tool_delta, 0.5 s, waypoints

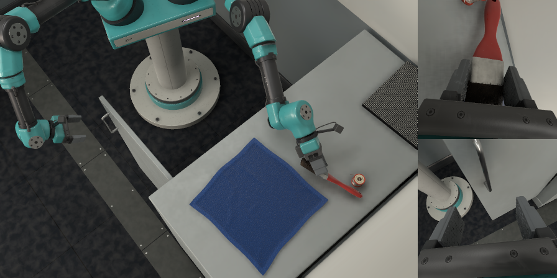R -592 1557 718, 80 55 26, 31 0 -95, 78. L 284 1371 476, 41 49 -77, -19 -78 -60, 50. Camera 2350, -5 92 39, 100 6 0

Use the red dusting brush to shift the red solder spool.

R500500500500500500500 L513492502503507495490
